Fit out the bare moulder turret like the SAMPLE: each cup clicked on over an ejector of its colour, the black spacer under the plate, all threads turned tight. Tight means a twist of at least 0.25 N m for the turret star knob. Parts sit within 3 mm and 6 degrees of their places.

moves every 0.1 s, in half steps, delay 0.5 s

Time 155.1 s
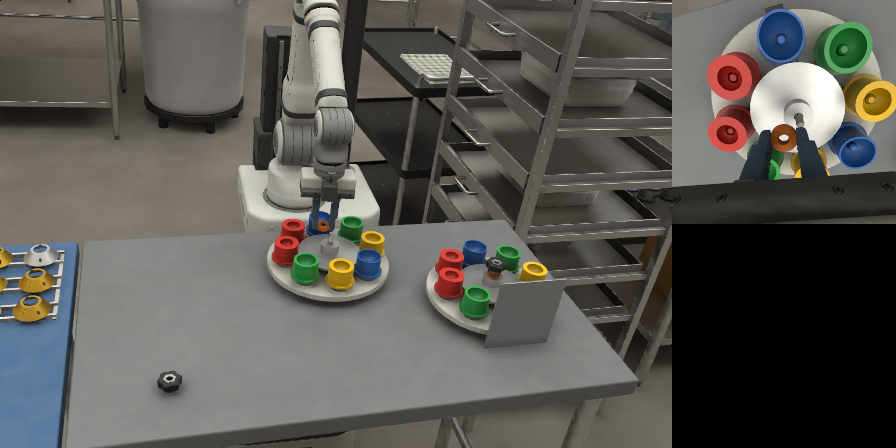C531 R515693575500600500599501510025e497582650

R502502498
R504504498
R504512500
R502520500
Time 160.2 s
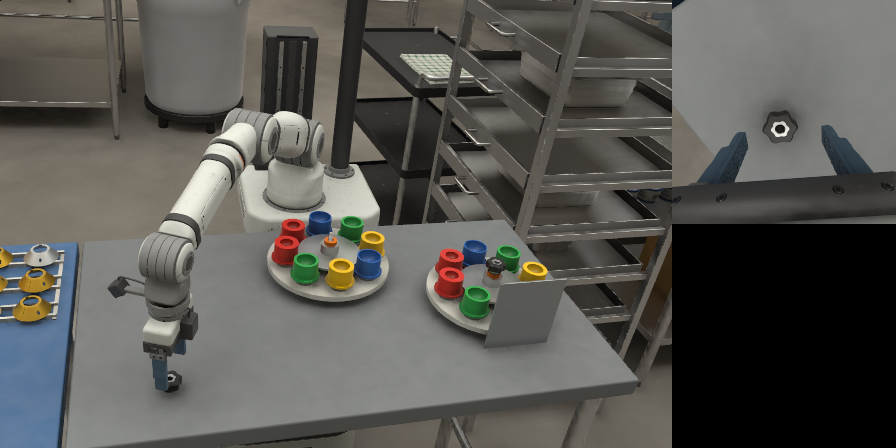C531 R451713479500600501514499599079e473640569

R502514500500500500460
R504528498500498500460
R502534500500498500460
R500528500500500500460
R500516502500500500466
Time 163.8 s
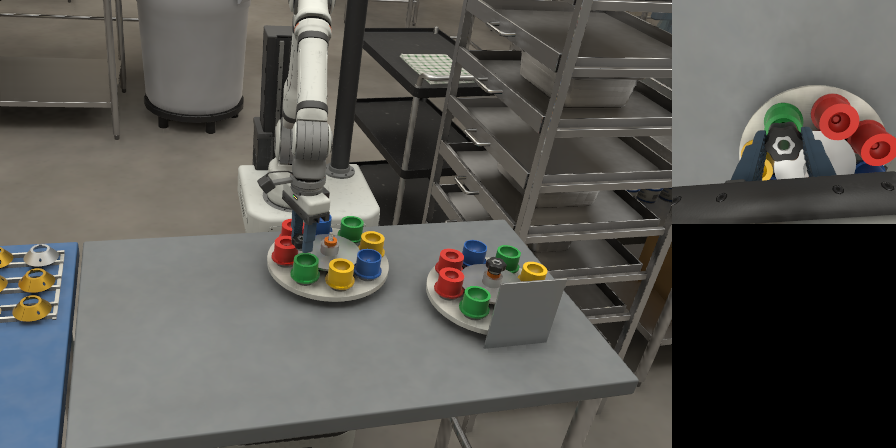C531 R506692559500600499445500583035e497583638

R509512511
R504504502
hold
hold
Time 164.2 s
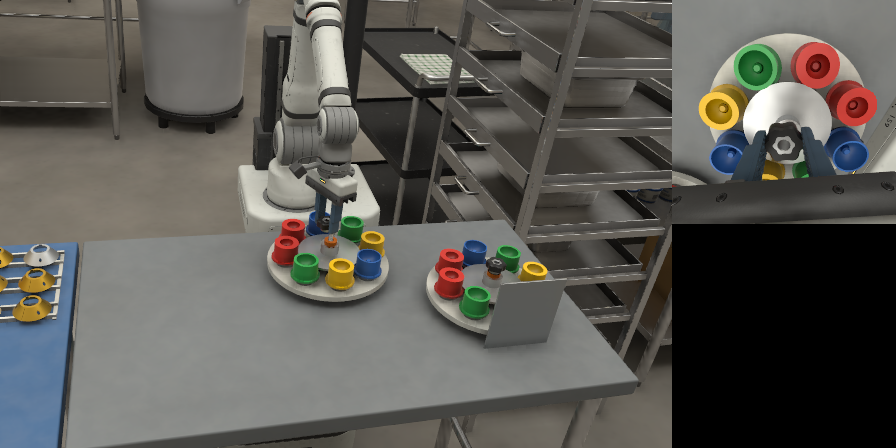C531 R516691574499600500435500576035e497582649

R502502498
R502506500
R502516500
R500522500
R500522500
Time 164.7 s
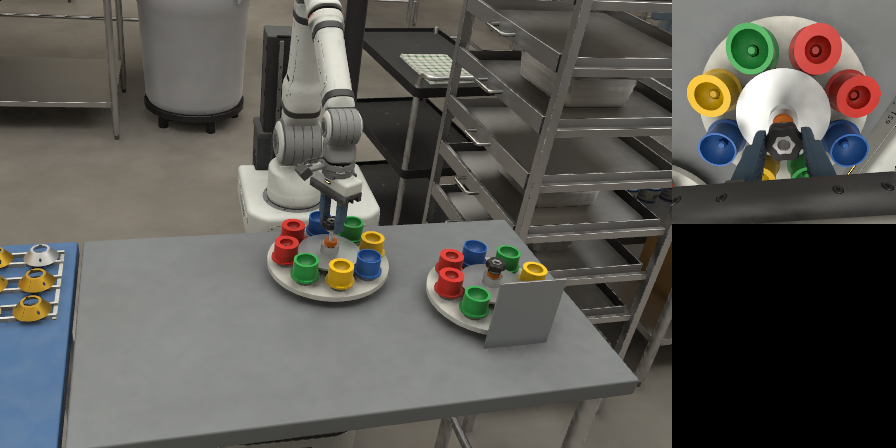C531 R518693576500600500433500574035e497582650

R500516500500508500500
R500508500500546500500
R500504500500588500500
R500500500500614500500
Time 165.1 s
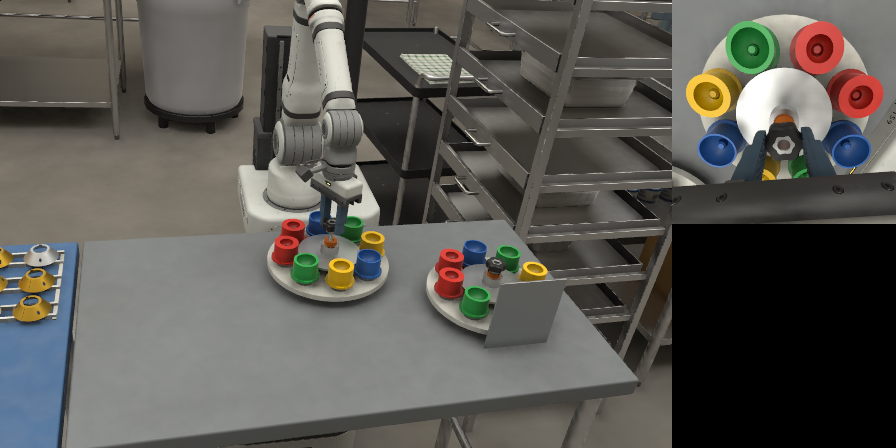C531 R518696576500600500433500574035e498582648

R500500500500618500500
R500500500500618500500
R500500500500618500500
R500500500500620500500
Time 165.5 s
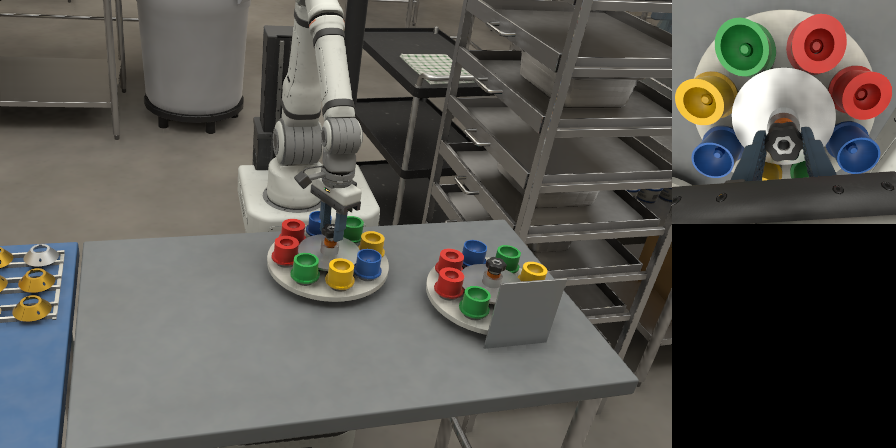C531 R518698576500600500449500586035e498582647

R500500500500620500500
R500500500500620500500
R502500500500618500500
R502500500500618500500
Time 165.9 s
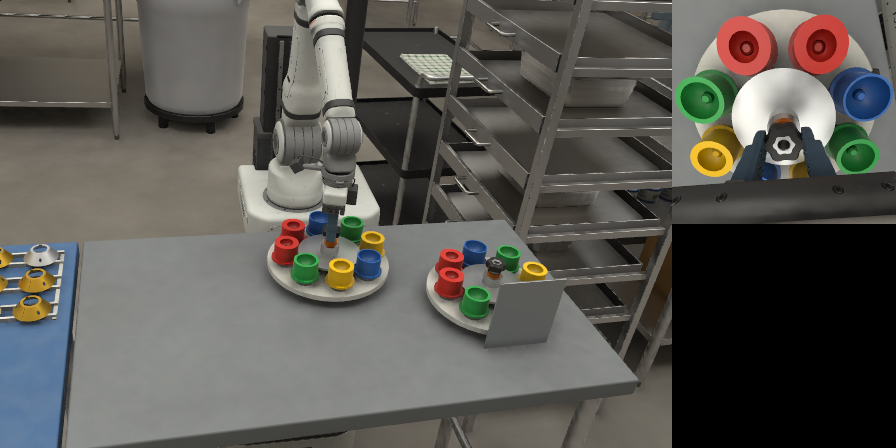C531 R518699576500600500517500598035e498582647

R502500500500618498500
R502500500500620498500
R502500500500620500500
R502500500500620498500
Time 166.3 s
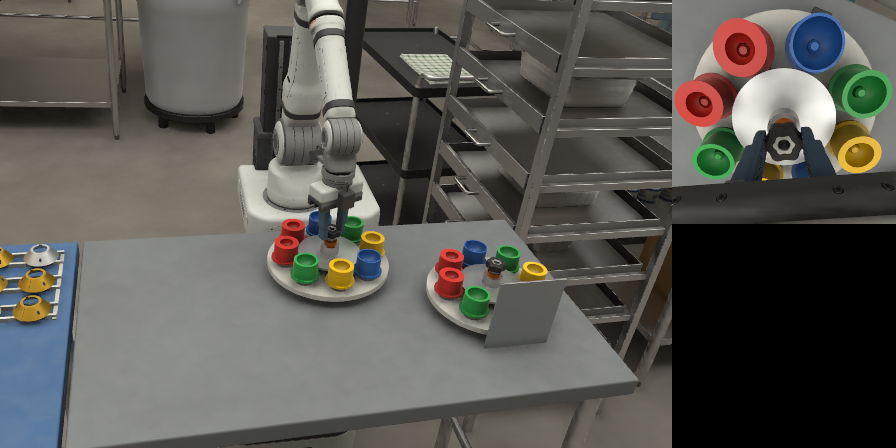C531 R518699576500600500589500545035e498582646

R502500500500618498500
R502500498500618500500
R502500498500620500500
R502500498500620500500
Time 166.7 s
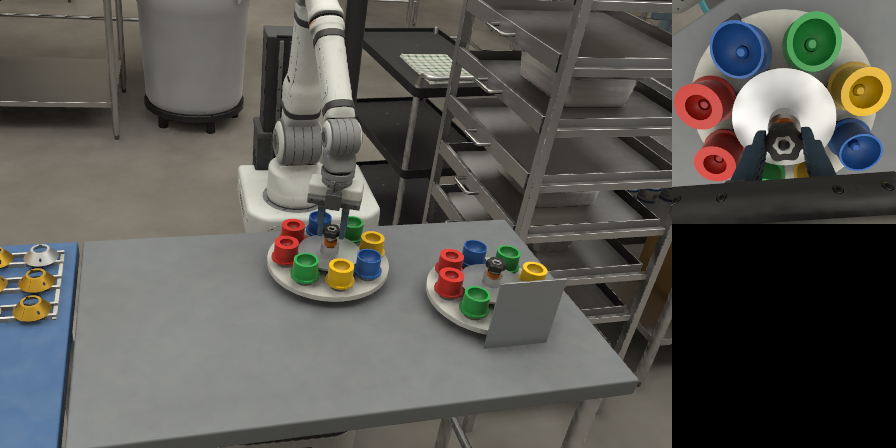C531 R518699576500600500594500465035e498582646

R502500498498620500500
R502500498498620500500
R502500498500620500500
R502500498500618500500
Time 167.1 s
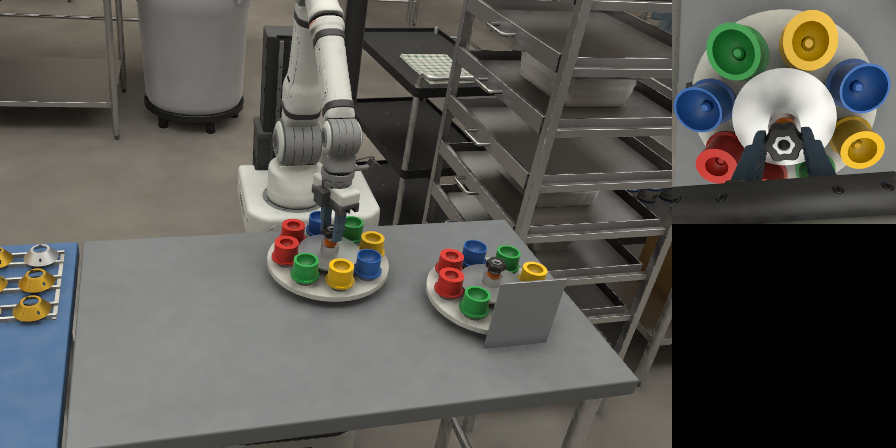C531 R518699576500600500538500408035e498582646

R502500498498610500500
R500500498500574500500
R500500498500532500500
hold
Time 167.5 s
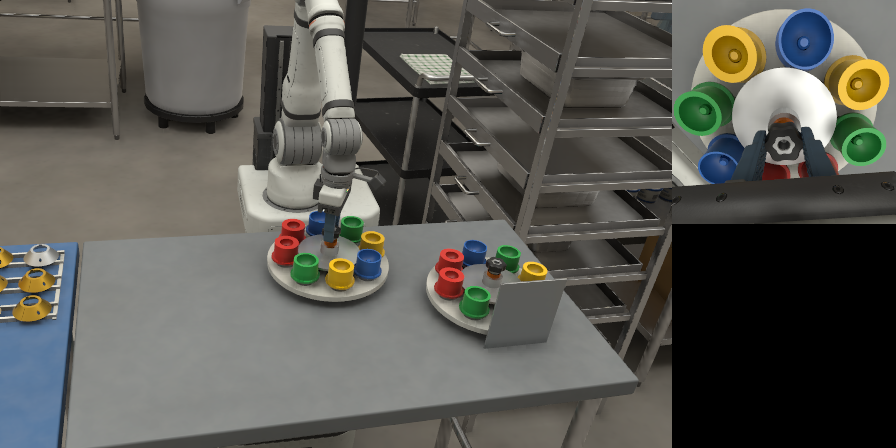C531 R518699576500600500467500406035e498582646

hold
R500500498500500500515
hold
hold
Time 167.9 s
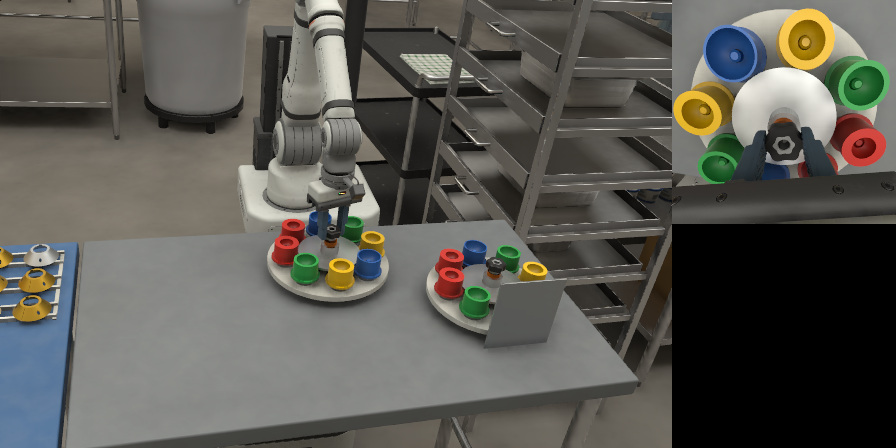C531 R518699576500600500412500452035e498582646

hold
R500500500
hold
R500500500500492500500
R500500500498454500500
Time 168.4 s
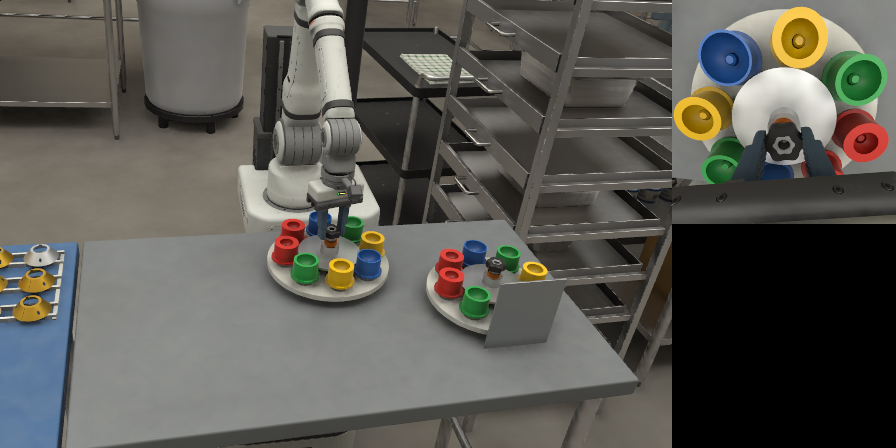C531 R518699576500600500412500453042e498582646

R500500500498414500500
R500500500500390500500
R500500500500384500500
R500500500500384500500
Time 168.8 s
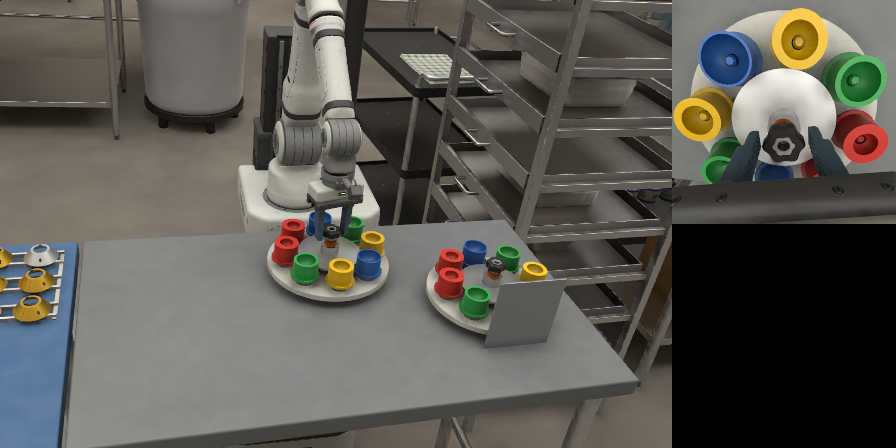C531 R518699576500600500413500451050e498582646

R500498500500384500500
R500498500500384500500
R500500500500384500500
R500500500500384500500
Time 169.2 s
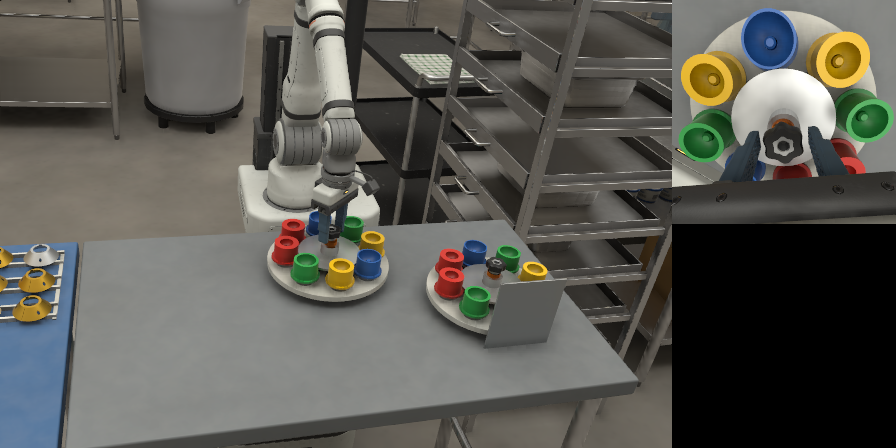C531 R518699576500600500462500407050e498582646

R500500500500384500500
R500500500500384500500
R500500500500384500500
R500498500500384500500
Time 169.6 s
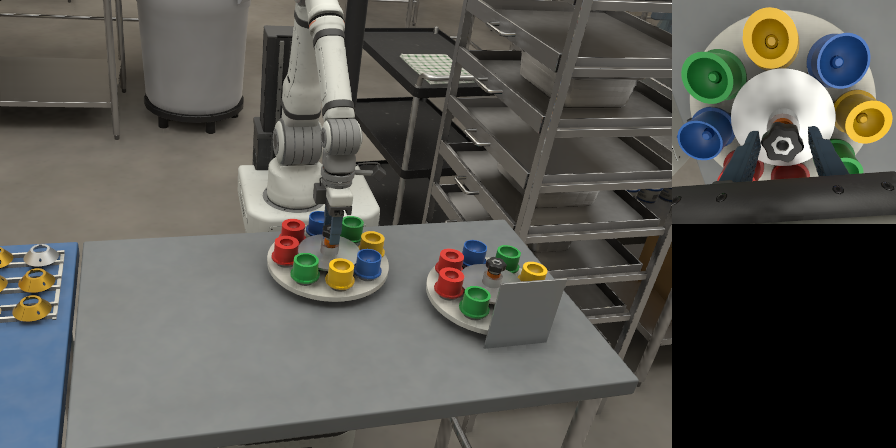C531 R518699576500600500541500409050e498582646

R500498500500384500500
R500500500500384500500
R500500500500384500500
R500500500498384500500
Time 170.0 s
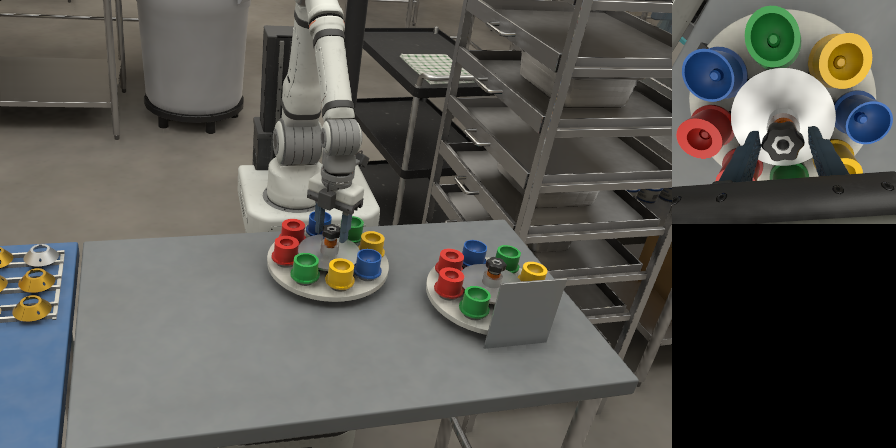C531 R518699576500600500590500457050e498582646

R500498500498384500500
R500500502500384500500
R500500500500384502500
R500500500500384500500
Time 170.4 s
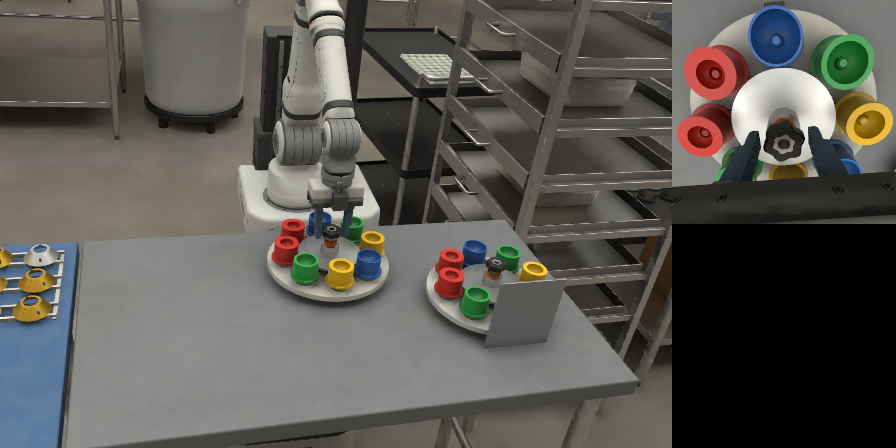C531 R518699576500600501590499544050e498582646

R500498500500384500500
R500500500500384500500
R500500500500384500500
R500500500500384500500
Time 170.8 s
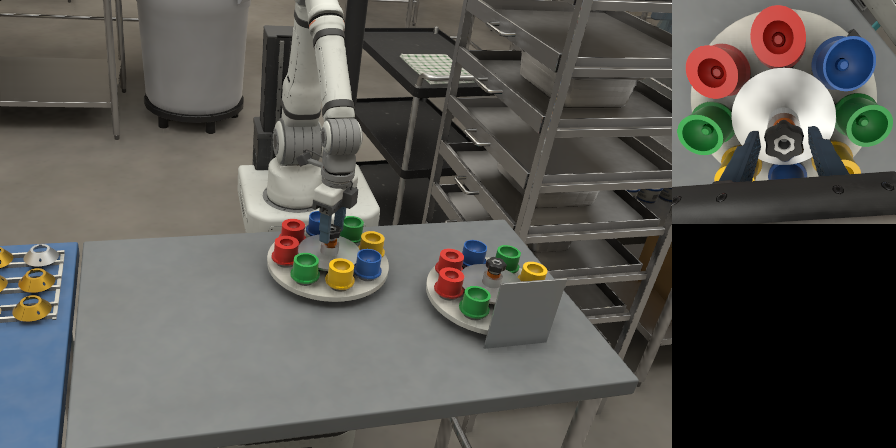C531 R518699576500600500530500595050e498582646

R500498500498392500500
R500500500498428500500
R500500500500470500500
hold
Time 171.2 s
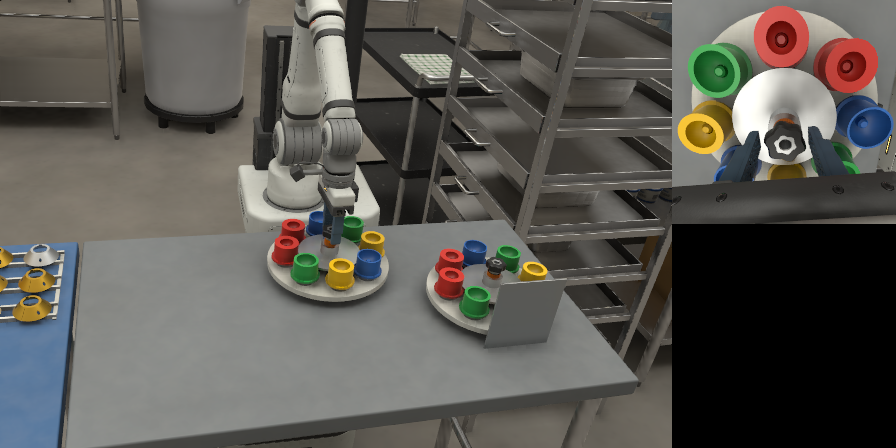C531 R518699576500600500461500592050e498582646

hold
hold
R500498500500500500475
hold
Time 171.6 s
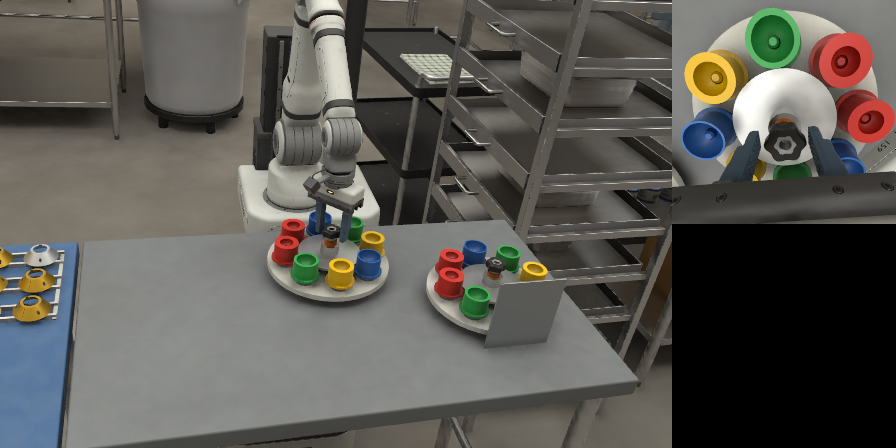C531 R518699576500600500415500553050e498582647

R500500500
hold
hold
hold
R502500500500524500500
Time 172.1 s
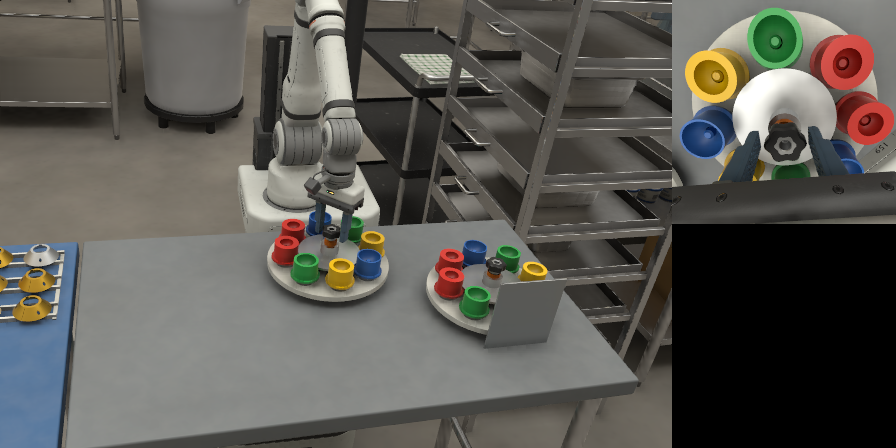C531 R518698576500600500415500552043e498582646

R502500500500568500500
R502500500500602500500
R502500500500616500500
R502500498500618500500
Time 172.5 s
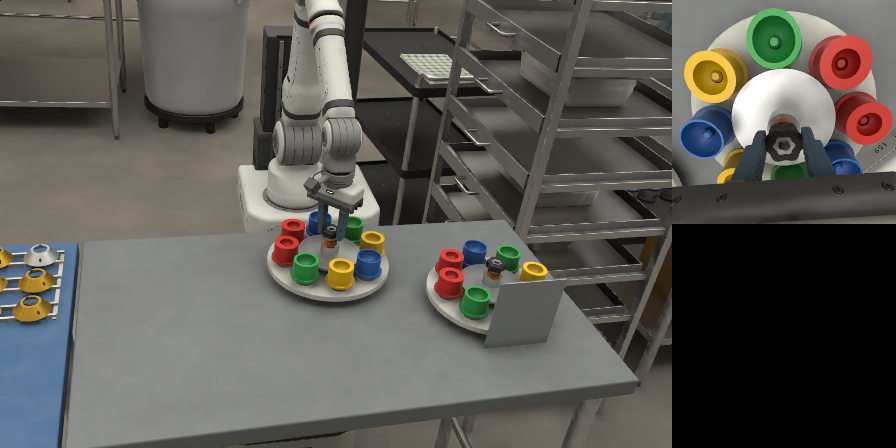C531 R518698576500600500415500552035e498582646

R502500498500618500500
R502500498500618500500
R502500498500618500500
R502500498500618500500
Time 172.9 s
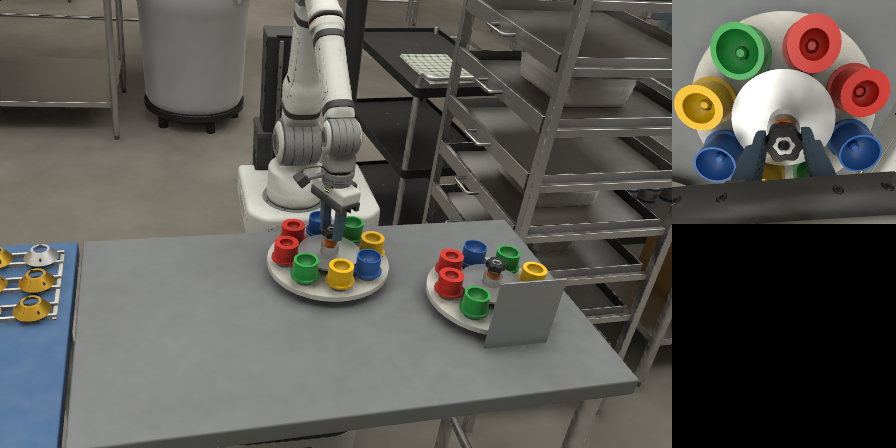C531 R518698576500600500449500586035e498582646

R502500498500616500500
R502500496500616500500
R502500496500618500500
R502500496500618500500
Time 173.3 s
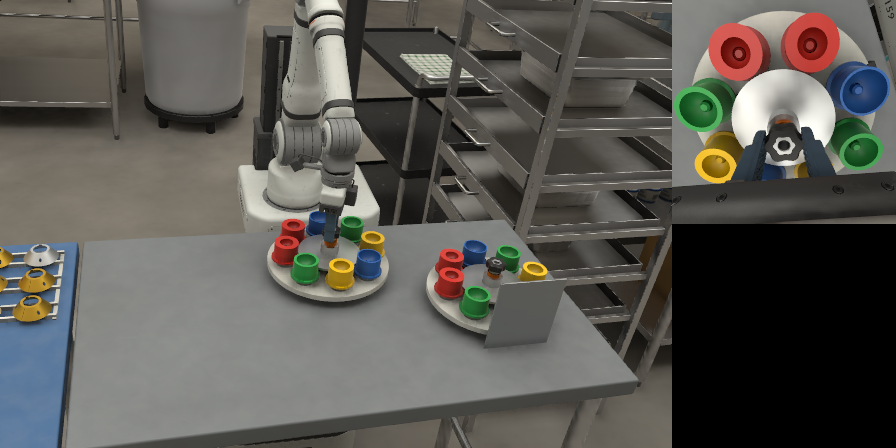C531 R518699576500600500536500593035e498582646

R502500496500618500500
R500500496500618500500
R500500496500618500500
R500500496500618500500
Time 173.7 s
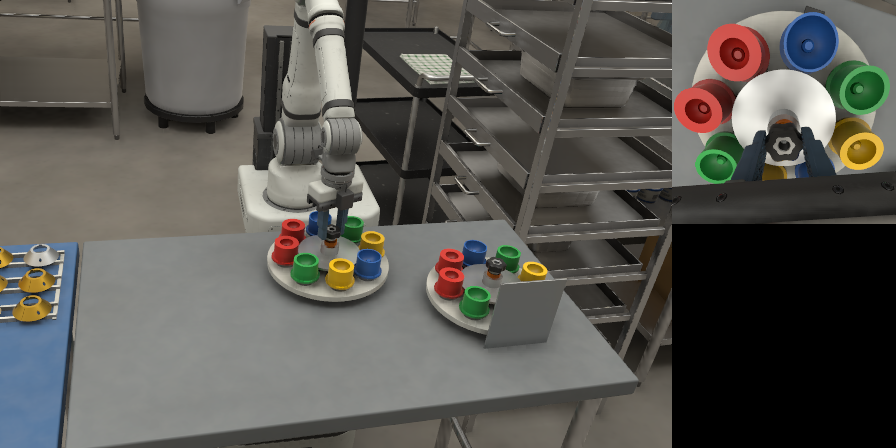C531 R518699577500600500592500539035e498582646

R500500496500618500500
R500500496500618500500
R500500496500618500500
R498500498500618500500
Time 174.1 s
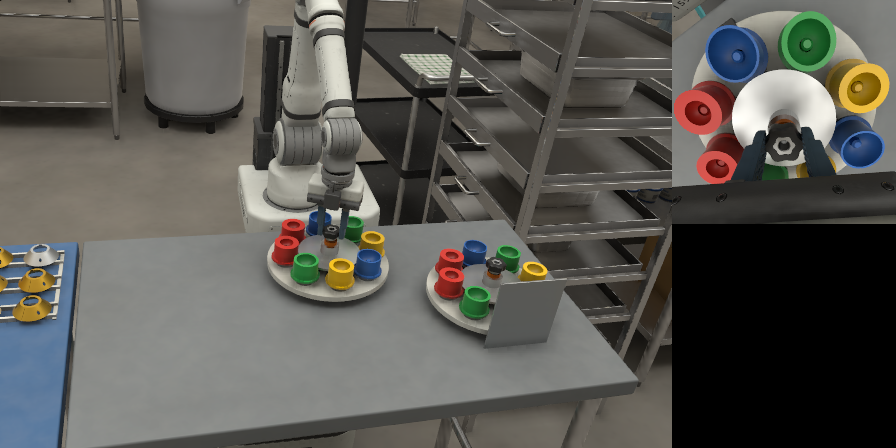C531 R518699577500600500592500460035e498582646

R498500498500616500500
R498500498500616500500
R498500498500618500500
R498500498500618500500
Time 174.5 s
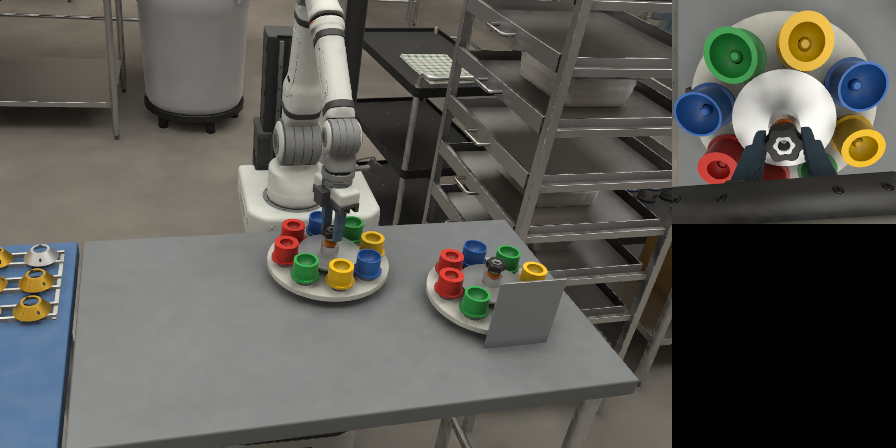C531 R519699576500600500544500410035e498582646

R498500498500618500500
R500500500500594500500
R500500500500552500500
hold
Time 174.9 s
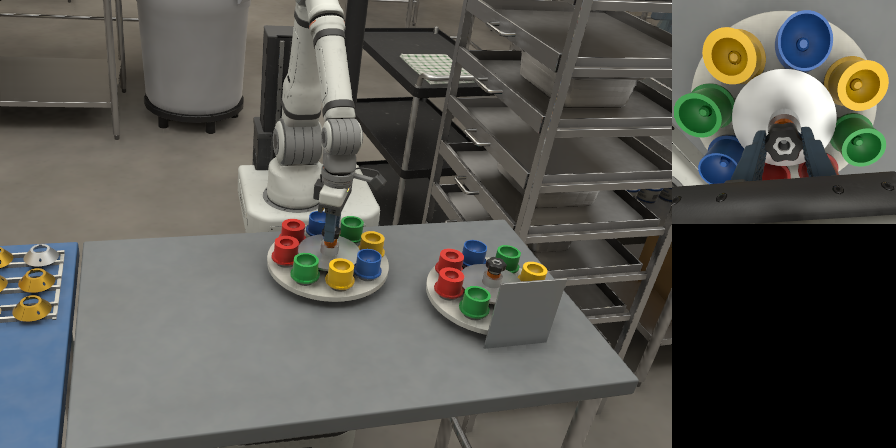C531 R519699576500600500467500406035e498582646

hold
hold
R500500500500500500514
hold
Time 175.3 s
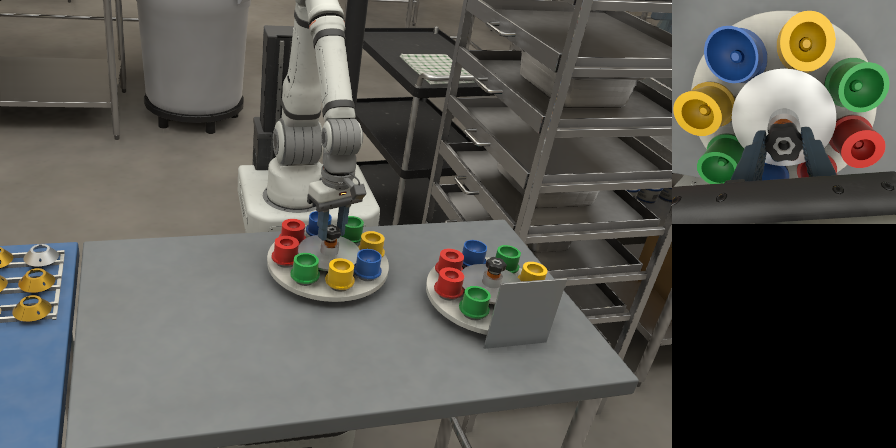C531 R518699576500600500413500451035e498582646

hold
hold
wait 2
R500500500500476500500
R500500500500434500500
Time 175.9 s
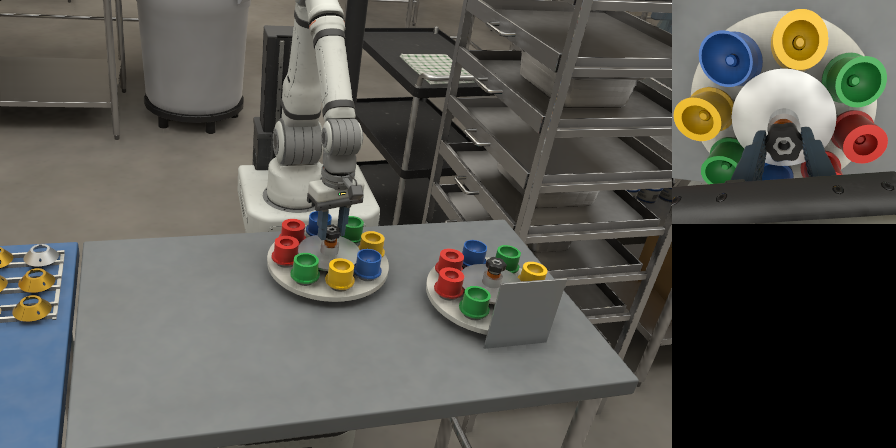C531 R518699576500600500412500452042e498582646

R500500500500398500500
R500500500500386500500
R500500500500384500500
R500500500500384500500
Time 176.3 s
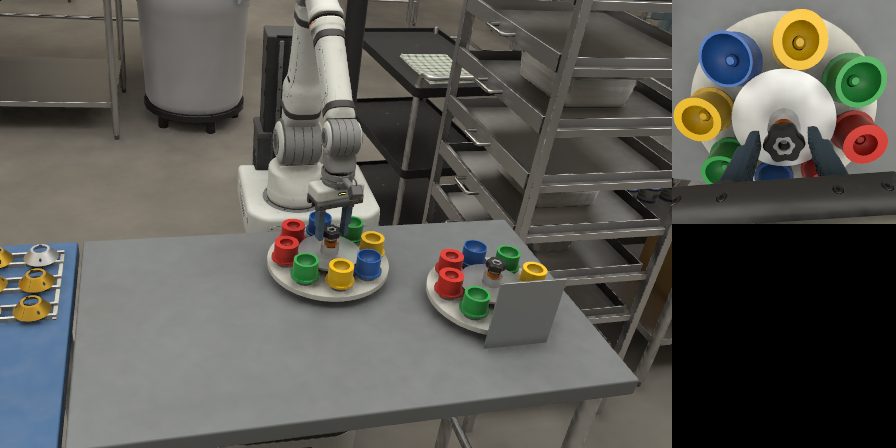C531 R518699576500600500412500452049e498582646

R500500500500384500500
R500500500500384500500
R500500500500384500500
R500500500500384500500
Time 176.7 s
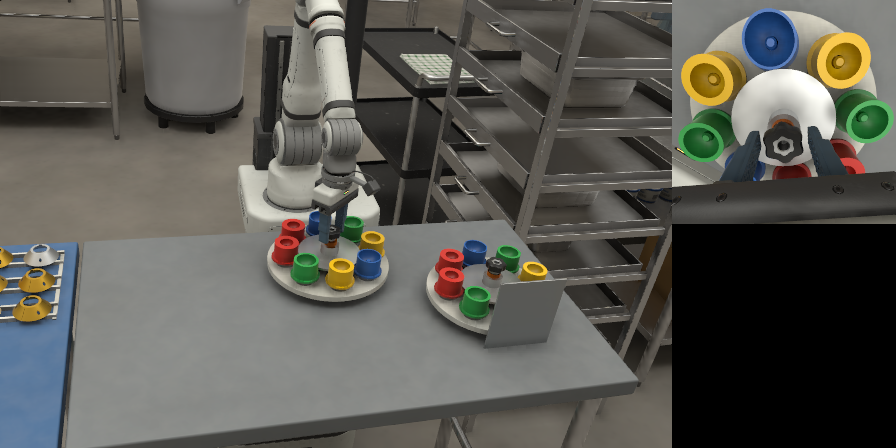C531 R518699576500600500453500412049e498582646

R500500500500384500500
R500498500500384500500
R500498500500384500500
R500500500500384500500
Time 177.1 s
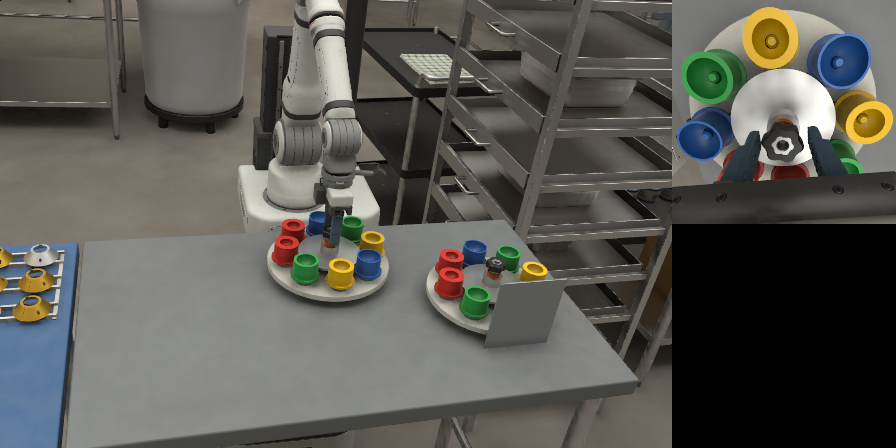C531 R518699576500600500531500405049e498582646

R500500500500384502500
R500500500500384502500
R500500500500384500500
R498500500500384500500
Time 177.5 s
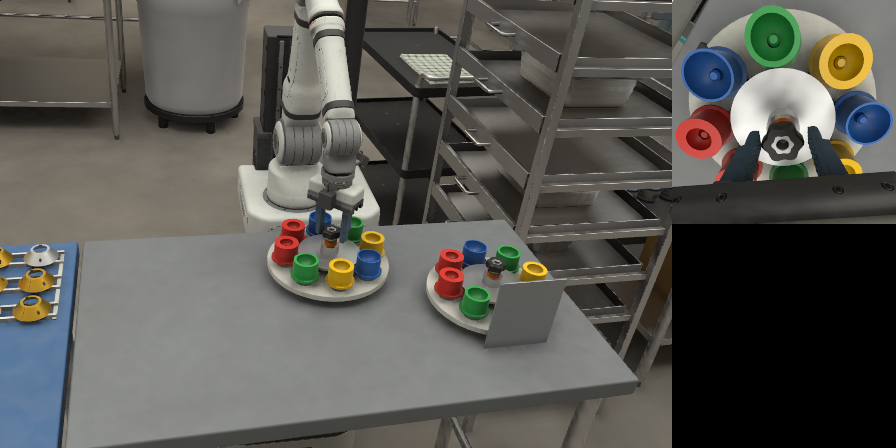C531 R518699576500600500594500466049e498582646

R498500500500384500500
R500498500500384500500
R500500500500384500500
R500500500500384500500
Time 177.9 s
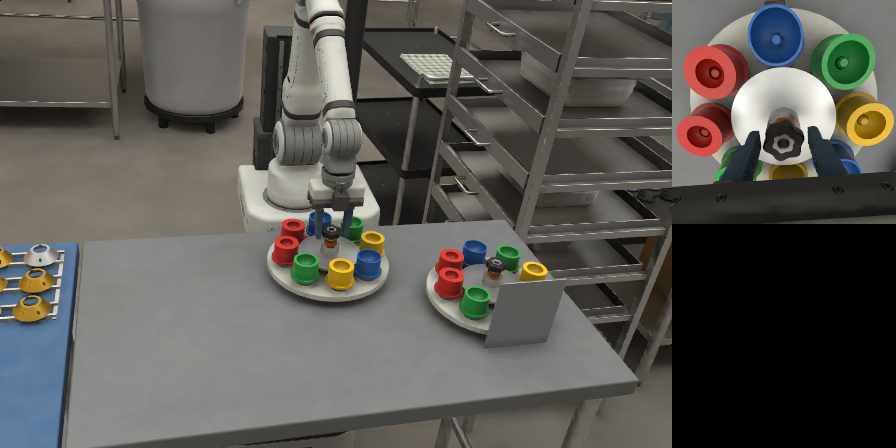C531 R519699576500600500594500535049e499582646

R500500500500384500500
R500500500500384500500
R500500500500384500500
R500500500498384500500
